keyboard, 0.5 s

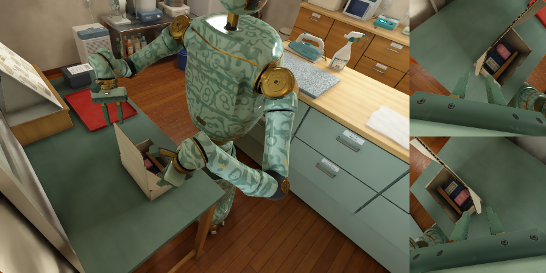R -261 596 627, 17 87 -46, -98 11 -16, 34. L -54 594 400, -44 88 19, 26 -8 96, 34. Base. Camera 785, 9 71 70, 99 -12 0

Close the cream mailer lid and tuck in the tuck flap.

R> a30 f40 w25 i12 e33 l34 z18 L> d21 f39 s32 i33 q33 l14 z18
